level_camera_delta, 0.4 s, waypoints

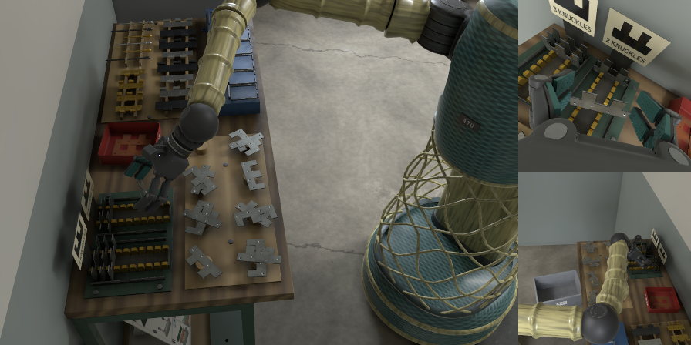R -293 952 803, -66 70 -26, -37 0 93, 99. Camera 1038, -1 74 67, 100 1 0

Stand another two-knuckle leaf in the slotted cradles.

R438518485491530537491
